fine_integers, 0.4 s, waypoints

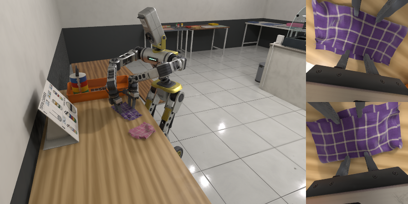R 505 25 30, -15 3 -99, 15 99 0, 43. L 398 44 30, 15 -2 -99, -14 -99 0, 44. Base. Camera 1225 1047 760, -64 -60 -48, -68 73 0
50488,2548,2970,-2273,-29766,-234,4321,39759,4377,2952,31166,-2267,2383,4397,0,0,0

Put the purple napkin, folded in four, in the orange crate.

50851,2418,1357,-2285,-29760,-239,4321,39998,4334,1422,31163,-2280,2372,4397,1,-4,-2
